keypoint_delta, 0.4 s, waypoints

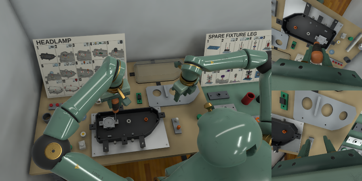R 238 774 514, 0 100 1, 80 0 60, 44. L -56 702 423, -1 100 0, -94 -1 -35, 29. Base. Camera 902, 3 82 57, 100 -4 0

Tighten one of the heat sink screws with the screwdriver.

R500500500 L500495501527500506471500491
